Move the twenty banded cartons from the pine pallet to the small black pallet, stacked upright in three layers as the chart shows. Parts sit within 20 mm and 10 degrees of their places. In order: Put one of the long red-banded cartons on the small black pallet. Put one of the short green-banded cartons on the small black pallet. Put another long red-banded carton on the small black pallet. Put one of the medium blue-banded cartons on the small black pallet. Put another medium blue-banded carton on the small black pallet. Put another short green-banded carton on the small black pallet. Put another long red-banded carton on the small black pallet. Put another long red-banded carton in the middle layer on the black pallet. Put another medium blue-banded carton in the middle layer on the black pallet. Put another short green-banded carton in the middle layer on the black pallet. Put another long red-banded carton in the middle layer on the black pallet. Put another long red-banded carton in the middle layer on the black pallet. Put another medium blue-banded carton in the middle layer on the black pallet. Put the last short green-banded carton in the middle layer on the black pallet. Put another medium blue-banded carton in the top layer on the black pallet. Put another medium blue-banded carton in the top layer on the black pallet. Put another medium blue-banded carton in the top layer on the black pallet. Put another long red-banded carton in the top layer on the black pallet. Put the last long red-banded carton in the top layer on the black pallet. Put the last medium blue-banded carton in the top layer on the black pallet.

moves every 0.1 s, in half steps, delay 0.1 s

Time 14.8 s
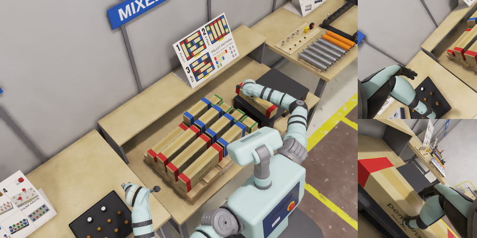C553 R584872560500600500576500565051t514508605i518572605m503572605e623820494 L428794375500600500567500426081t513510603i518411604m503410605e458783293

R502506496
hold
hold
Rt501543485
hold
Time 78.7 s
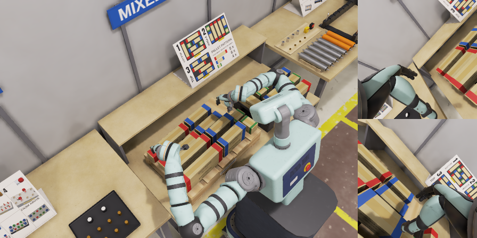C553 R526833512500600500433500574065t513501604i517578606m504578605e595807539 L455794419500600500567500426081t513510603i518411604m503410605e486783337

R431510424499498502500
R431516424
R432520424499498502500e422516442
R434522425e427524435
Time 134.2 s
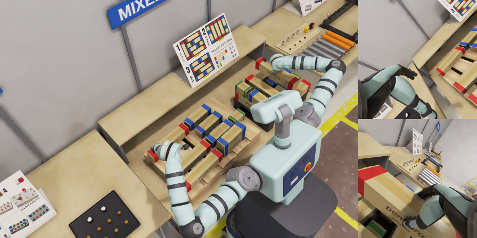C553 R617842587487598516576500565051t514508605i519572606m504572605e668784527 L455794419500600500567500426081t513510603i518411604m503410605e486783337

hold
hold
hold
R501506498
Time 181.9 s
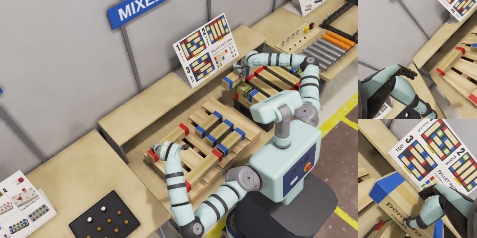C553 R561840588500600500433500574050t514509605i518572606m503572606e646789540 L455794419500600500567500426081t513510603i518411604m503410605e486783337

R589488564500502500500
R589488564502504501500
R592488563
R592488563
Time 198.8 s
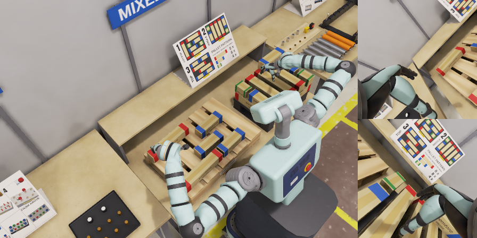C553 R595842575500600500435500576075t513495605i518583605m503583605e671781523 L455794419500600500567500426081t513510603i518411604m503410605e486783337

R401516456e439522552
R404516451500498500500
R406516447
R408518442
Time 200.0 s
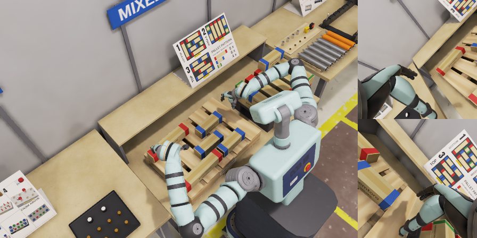C553 R535855535500600500434500575075t513495605i518583605m503583605e616794544 L455794419500600500567500426081t513510603i518411604m503410605e486784337

R441518411
R446518406
R448516406
R451518405
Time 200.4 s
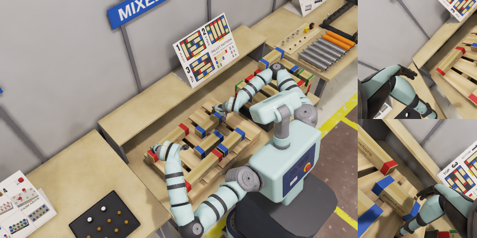C553 R520860513500600500434500575075t513495605i518583605m503583605e594798539 L455794419500600500567500426081t513510603i518411604m503410605e486784337

R455520405500498500500
R463524413
R471528423
R482528446
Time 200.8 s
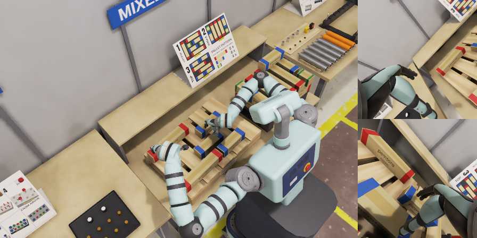C553 R511865495501600500434501575075t513495605i518583605m503583605e576802528 L454794419500600500567500426081t513510603i518411604m503410605e486784338

R492526471
R498514490
hold
R503498499
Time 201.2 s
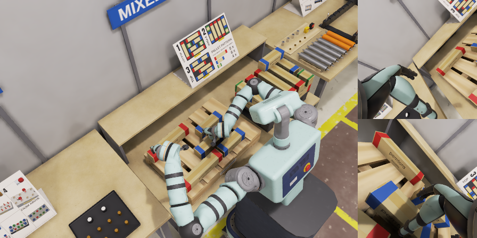C553 R508870490501600500434501575075t513495605i518583605m503583605e572805526 L455794419500600500567500426081t513510603i518411604m503410605e486784338

hold
R503498499t500501500i500497500m500498500
R504506500499500502500t500503500i500496500m500496500
R504516500
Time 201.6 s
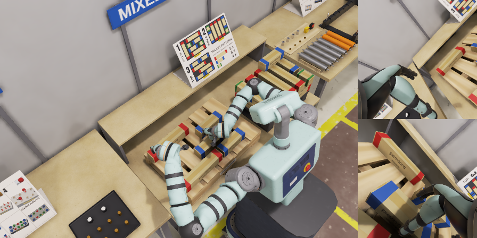C553 R508871489500600500434500575072t513497605i518581605m503582605e573806526 L455794419500600500567500426081t513510603i518411604m503410605e486784337

R504528502t500503501i500497501m500499500
R504536502t501517501i500489501m500494500
R503532499t500501500i500499500m500499500
R503520499t500513500i500491500m500495500
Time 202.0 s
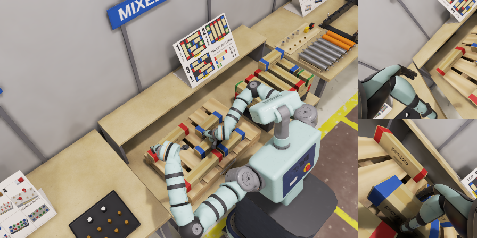C553 R509879489500600499434501575058t513505606i518576606m503577605e573811525 L455794419500600500567500426081t513510603i518411604m503410605e486784338

R503510499t500514500i500489500m500495500
Rt500494498i500505499m500503499
Rt500490498i500507499m500505500
Rt500488498i500508499m500505500
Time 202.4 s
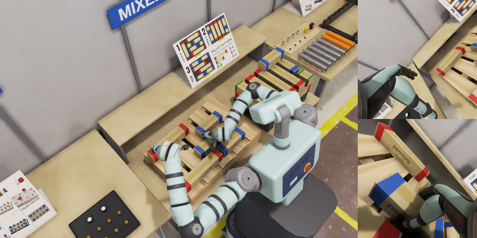C553 R509880489500600499434500575062t513503605i518578606m503578605e573812525 L455794419500600500567500426081t513510603i518411604m503410605e486784338

Rt500497499i500499500m500496500
Rt500507500i500490500m500489500
Rt500512500i500488500m500488500
Rt500512500i500489500m500495500
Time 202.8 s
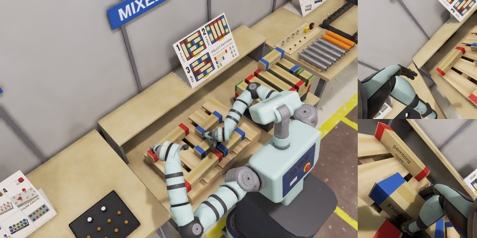C553 R509880489500600499434500575054t513504605i518572605m503572606e573812525 L455794419500600500567500426081t513510603i518411604m503410605e486784338

Rt500501500i500497500m501500500
Rt501516499i500491500m500495499
Rt502532494i499480497m500488497
Rt503544488i499472494m500484496
R503494499
R502480501t504544486i500470493m501482496
R504460502
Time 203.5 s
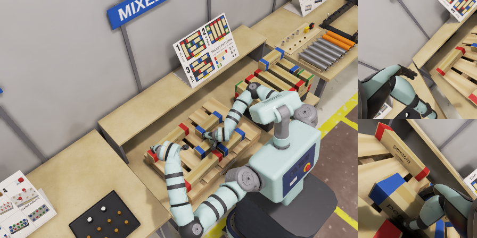C553 R509879489500600499434500575050t513507605i517570605m503571605e573811525 L455794419500600500567500426081t513510603i518411604m503410605e486784338

R505434503
R507410504
R513398515502500501500
R522398528
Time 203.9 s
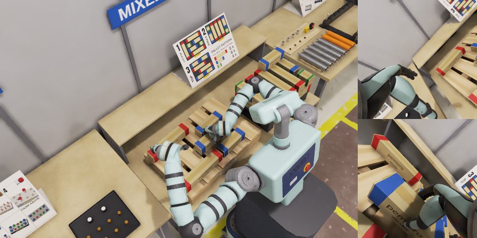C553 R510859492499600500434499575050t513507605i519570605m504571605e575799528 L455794419500600500567500426081t513510603i518411604m503410605e486784337

R533410545
R545426562
R556450576
R562470582
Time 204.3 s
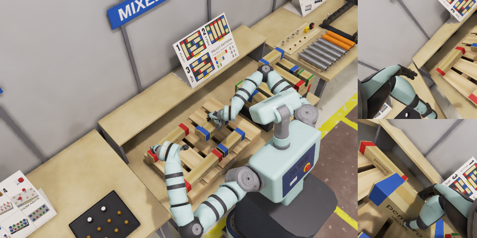C553 R519846504499600500433499575050t513507605i519570605m504571605e590789536 L455794419500600500567500426081t513510603i518411604m503410605e486784337

R568482584
R571488582
R574490581
R576490577
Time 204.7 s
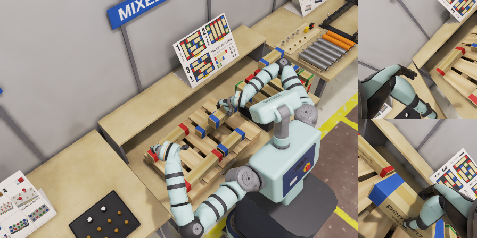C553 R534844522499600500433499575050t513507605i519570605m504571605e615790543 L455794419500600500567500426081t513510603i518411604m503410605e486784337

R577490575
R577488574
R581490571
R583490567500502500500
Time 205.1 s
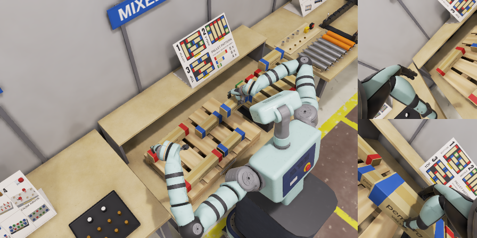C553 R552843538499600500433499575050t513507605i519570605m504571605e640789541 L455794419500600500567500426081t513510603i518411604m503410605e486784337

R585488564
R587488563
R589490559
R590490557
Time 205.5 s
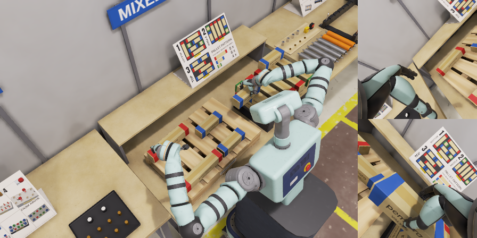C553 R574841554499600500434499575050t513507605i519570605m504571605e662784532 L455794419500600500567500426081t513510603i518411604m503410605e486784337

R592488554
R593488550t505544486
R595490547
R596490545499502497500
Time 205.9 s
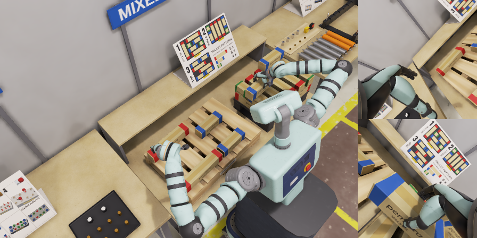C553 R592840563499600500434499575050t513507605i519570605m504570605e675778518 L455794419500600500567500426081t513510603i518411604m503410605e486784338

R597488543
R599488540e534490454
R600490536
R601488534
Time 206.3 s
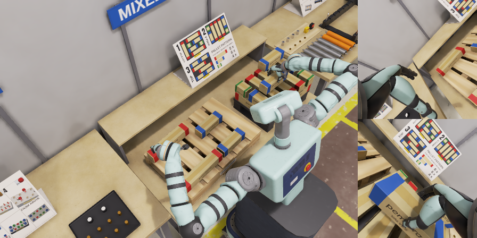C553 R617838573499600500435500576050t514507605i519570605m504570605e683775507 L455794419500600500567500426081t513510603i518411604m503410605e486783337

R601490530500500500500
R602490528
R604490524
R603494522e520520478
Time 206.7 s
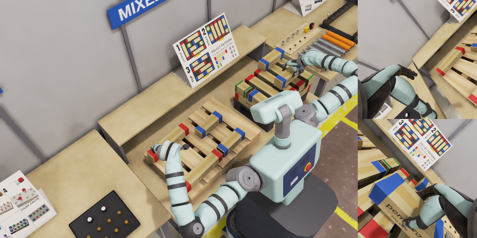C553 R637837578499600499435500576050t514507605i519570605m504570605e687776499 L455794419500600500567500426081t513510603i518411604m503410605e486783337

R594502517e516522486
R581510513
R556518508
R530520503
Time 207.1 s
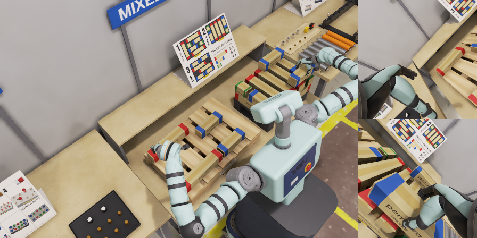C553 R655840582499600499434500575050t514507605i519570605m504570605e690780497 L455794419500600500567500426081t513510603i518411604m503410605e486783337

R511510501
hold
hold
R500494496
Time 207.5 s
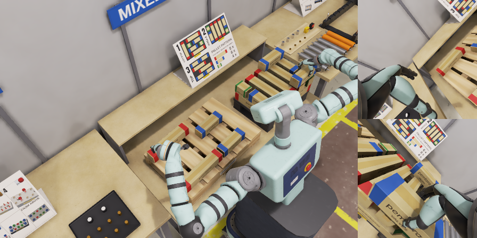C553 R656842582500600500435500576050t514507605i519570605m504570605e690780497 L455794419500600500567500426081t513510603i518411604m503410605e486783337

hold
R499504497
R499518497499500502500
R499524497499498502500
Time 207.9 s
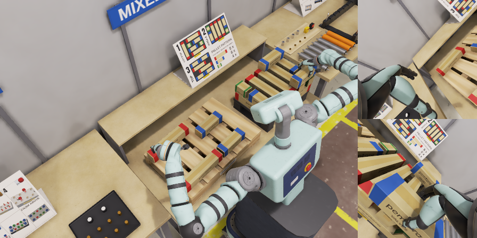C553 R656845582499600499435500576050t514507605i519570605m504570605e690781498 L455794419500600500567500426081t513510603i518411604m503410605e486783337

R499524497
R499516497
hold
R502498496
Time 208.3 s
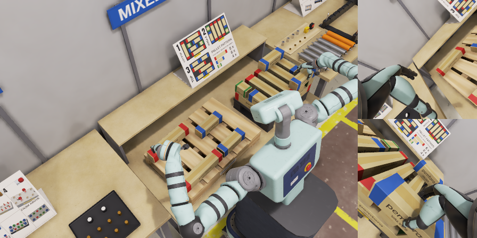C553 R656849582499600499434500575050t514507605i519570605m504570605e689781499 L455794419500600500567500426081t513510603i518411604m503410605e486783337

hold
R501498498
Rt501524496i499485498m500491499
Rt500501500i500500501m500499500
R501496498t500499500i500501500m500501500
Rt500499500i500501500m500501500
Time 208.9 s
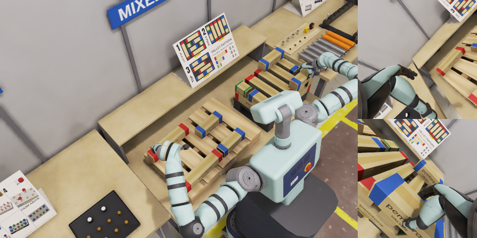C553 R656849582499600499434500575053t514505605i518572606m504571605e689781499 L455794419500600500567500426081t513510603i518411604m503410605e486783337

R501494498t500499500i500501500m500502500
R501492498t500499500i500502500m500502500
R501486498t500492499i500508500m500509500
R501478498t499489499i500513500m500513500
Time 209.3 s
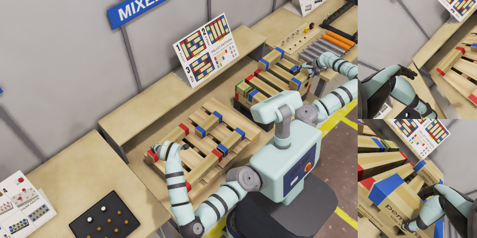C553 R656848582499600499434500575058t514503605i519574606m504574605e689781499 L455794419500600500567500426081t513510603i518411604m503410605e486783337

R492464498t499492500i499510500m500510500
R477450502t499497500i499503499m500503499
R452456508t500501501i499498500
R420476512t500502500m500498500
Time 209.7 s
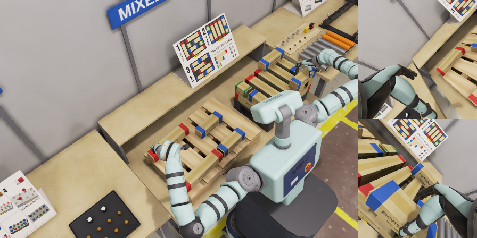C553 R650839583499600499434500575076t513494604i518583605m504584605e688779499 L455794419500600500567500426081t513510603i518411604m503410605e486783337

R402494514
R395506513
R395510509
R398512503
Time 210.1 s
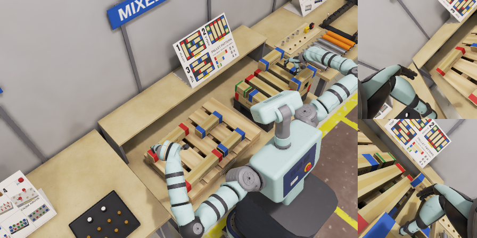C553 R630840586499600499434501575074t513496604i518583605m504583605e681778510 L455794419500600500567500426081t513510603i518411604m503410605e486783337

R399514497502498501500
R396514494
R396512489
R397512483
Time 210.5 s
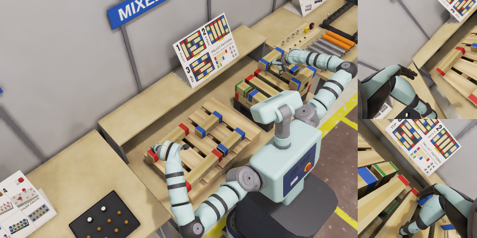C553 R604844586499600499433500575074t513496604i518583605m504583605e673781522 L455794419500600500567500426081t513510603i518411604m503410605e486783337

R399514475
R400514467502498501500
R404512460e445514540
R408512451e445510535
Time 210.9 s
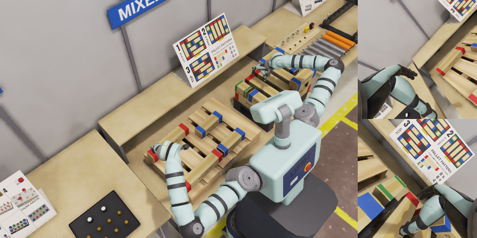C553 R584848581499600499433500574074t513496604i518583605m504583605e662784531 L455794419500600500567500426081t513510603i518411604m503410605e486783337

R413512442e444512533
R421514434500498500500e446514529
R427514426e445514526
R435514419e444514524
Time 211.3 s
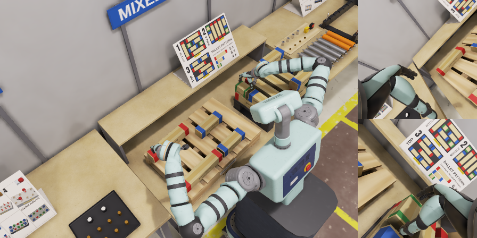C553 R563852566500600499432500573074t513496604i518583605m504583605e650787538 L455794419500600500567500426081t513510603i518411604m503410605e486783337

R442514414e441512520
R449514408500498500500
R455514405
R462514401
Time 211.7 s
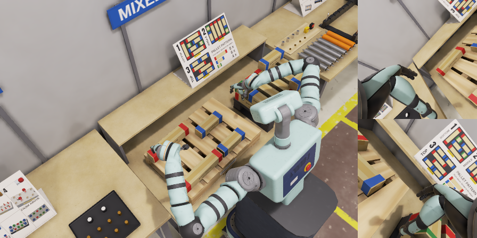C553 R551855549500600500431500573074t513496604i518583605m504583605e638790542 L455794419500600500567500426081t513510603i518411604m503410605e486783337

R469514400
R476514399
R481514397500498500500
R485514395e414512498
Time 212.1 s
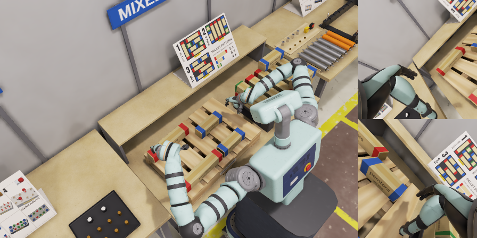C553 R543859524500600500431500572074t513496604i518583605m504583605e622794544 L455794419500600500567500426081t513510603i518411604m503410605e486783337

R489516395e405510489
R492518394
R497522403
R499528415
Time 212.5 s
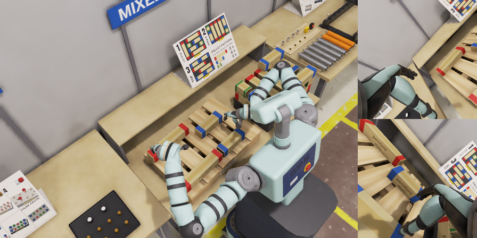C553 R541864502500600500431500572074t513496604i518583605m504583605e601797541 L455794419500600500567500426081t513510603i518411604m503410605e486783337

R500528436
R503528462
R504522482
hold
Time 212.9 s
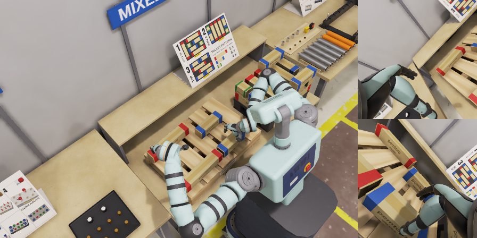C553 R540870492500600500431500572074t513496604i518583605m504583605e590802537 L454794419500600500567500426081t513510603i518411604m503410605e486783337

hold
hold
hold
R503506499500498500500
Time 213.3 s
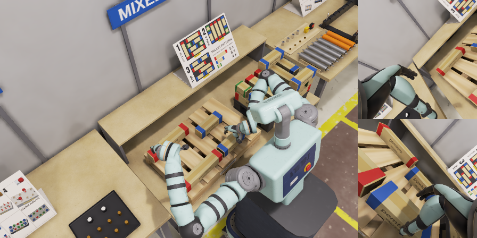C553 R540870492500600500431500572074t513496604i518583605m504583605e590802537 L455794419500600500567500426081t513510603i518411604m503410605e486783337

R503518499
R503528499
R503534499
R504530500
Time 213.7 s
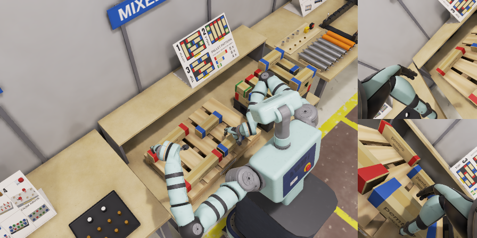C553 R540877491500600500430500572074t513496604i518583605m504583605e590808537 L455794419500600500567500426081t513510603i518411604m503410605e486783337

R502520501
R502510501
hold
R503498499
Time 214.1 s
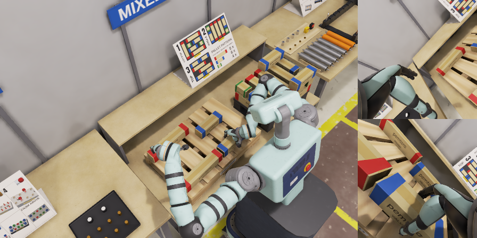C553 R540880492500600500430500572074t513496604i518583605m504583605e590811537 L455794419500600500567500426081t513510603i518411604m503410605e486783337

hold
Rt500504500i500498500m500497500
Rt500510500i500492500m500492500
Rt500513500i500489500m500488500
Rt500513500i500489500m500488500
Rt500512500i500489500m500488500
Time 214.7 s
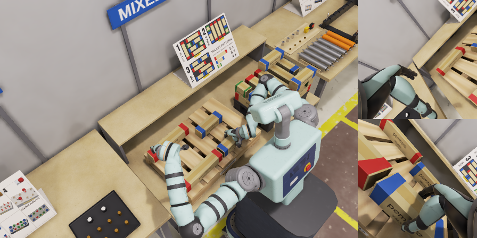C553 R540880492500600500430500572056t513506604i517574606m504574605e590811537 L455794419500600500567500426081t513510603i518411604m503410605e486783337

Rt500511500i500495500m500498500
Rt502528496i500486499m500493499
Rt503543488i499476496m500488497
R503494499t504543487i499474496m500486497
R502482501t504544485i499471494m500483496
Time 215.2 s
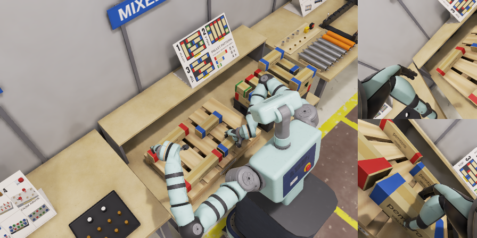C553 R540880492500600500430500572051t513509605i517572606m504573606e590811537 L455794419500600500567500426081t513510603i518411604m503410605e486783337

R502464501t504543485i500471494
R504440506
R506418514
R510412534
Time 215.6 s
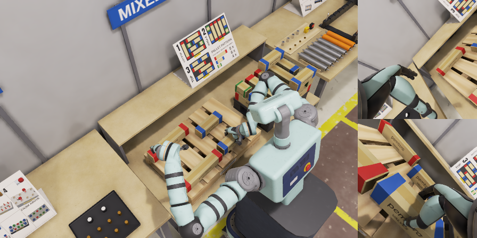C553 R541871493500600500430500572050t513510605i517572606m504573606e593801538 L455794419500600500567500426081t513510603i518411604m503410605e486783337

R515418556
R521430575
R527444585500502500500
R533454587
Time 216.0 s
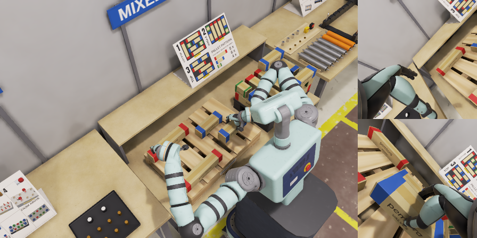C553 R544855506500600500430500572050t513510605i518572606m504573606e613790543 L455794419500600500567500426081t513510603i518411604m503410605e486783337

R539460588502502501500
R547462586
R553460582503502499500
R561462575501504498500
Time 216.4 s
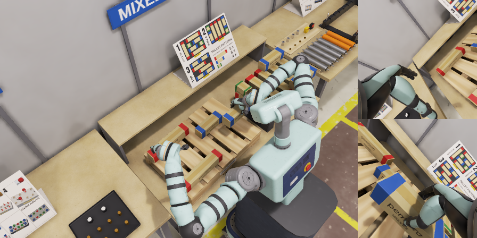C553 R555845528500600500431500573050t513510605i518572606m504573606e639785541 L455794419500600500567500426081t513510603i518411604m503410605e486783337

R567462568500504500500
R575460561
R581462553500502500500
R585462544
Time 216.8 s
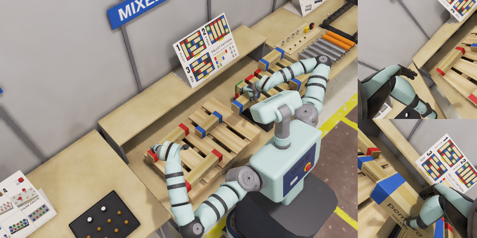C553 R572838541499600500433500574050t513510605i518572606m504573606e662781530 L455794419500600500567500426081t513510603i518411604m503410605e486783337

R589462537501502498500
R593462528
R595462520500502500500e575496416
R597464512500504500500e569504414
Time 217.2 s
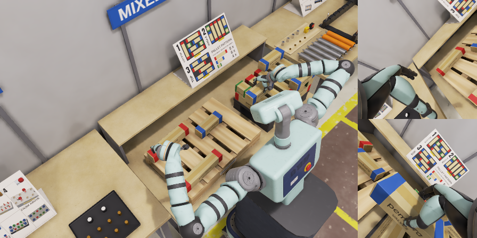C553 R590831548500600500433500575050t513510605i518572606m504573606e680778512 L455794419500600500567500426081t513510603i518411604m503410605e486783337

R598466506
R594472499
R582484496
R558500495
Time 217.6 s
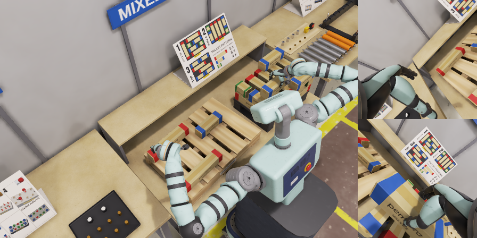C553 R613825548499600501435499576050t513510605i518572606m504573606e692780492 L455794419500600500567500426081t513510603i518411604m503410605e486783337

R533510496
R514508498
hold
hold
